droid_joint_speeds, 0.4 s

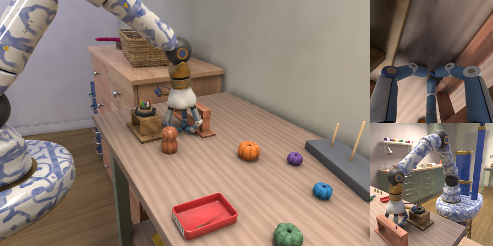R joints -5 31 -15 100 11 45 -8, 556 -51 3, 10 -1 -99, 99 -11 10, 16, tips 0 -16 133, 13 8 132, -14 8 133. Torso joints 458. Base. Camera 135 -683 391, 50 75 -43, 84 -54 3

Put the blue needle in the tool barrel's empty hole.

[0.00, 0.01, 0.00, 0.00, 0.00, -0.01, 0.00, 0.95, 0.000, 0.012, 0.000, -0.011, -0.008, -0.001, 0.010, -0.007, 0.000, 0.000, 0.000, 0.000, 0.000]
